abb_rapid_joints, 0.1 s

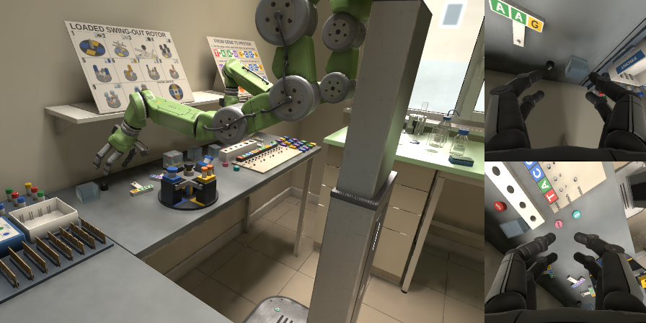R joints 2 -4 60 56 61 -147 -91, 522 -206 186, -1 1 -100, -86 50 2, 28, tips 19 -22 146, 18 22 147, -18 22 147, -18 -21 147. L joints 10 -14 62 50 18 -78 -60, 618 310 133, 50 16 -85, -29 96 1, 71, tips 18 44 146, 18 -44 146, -18 -44 146, -18 44 146. Torso joints 806. Base. Camera -255 838 527, 52 -78 -35, -82 -58 7
T_ROB_R: MoveAbsJ [1.6,-4.2,59.9,56.0,60.6,-147.5,-91.4], vmax, fine, tool0;
T_ROB_R: g_MoveTo 27.5;
T_ROB_R: Set_thumb [18.9,-21.8,146.2];
T_ROB_R: Set_index [18.4,21.8,146.7];
T_ROB_R: Set_middle [-18.4,21.7,146.7];
T_ROB_R: Set_ring [-18.4,-21.4,146.7];
T_ROB_L: MoveAbsJ [10.0,-13.9,61.8,49.8,17.6,-78.0,-60.3], vmax, fine, tool0;
T_ROB_L: g_MoveTo 71.4;
T_ROB_L: Set_thumb [18.1,43.7,146.0];
T_ROB_L: Set_index [18.4,-43.7,146.1];
T_ROB_L: Set_middle [-18.4,-43.9,146.5];
T_ROB_L: Set_ring [-18.4,43.9,146.4];
Set_torso [805.7];
Set_base [0.0,0.0,0.0];

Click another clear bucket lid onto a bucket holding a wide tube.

T_ROB_R: g_MoveTo 27.3;
T_ROB_R: Set_thumb [18.9,-21.9,146.2];
T_ROB_R: Set_index [18.4,21.3,146.6];
T_ROB_R: Set_middle [-18.4,21.4,146.8];
T_ROB_R: Set_ring [-18.4,-21.5,146.9];
T_ROB_L: MoveAbsJ [17.9,-5.3,56.1,44.0,28.7,-76.3,-83.0], vmax, fine, tool0;
T_ROB_L: g_MoveTo 72.3;
T_ROB_L: Set_thumb [18.1,43.8,146.0];
T_ROB_L: Set_index [18.4,-44.0,146.1];
T_ROB_L: Set_middle [-18.4,-44.4,146.4];
T_ROB_L: Set_ring [-18.4,44.7,146.4];
Set_base [0.0,-0.1,0.0];
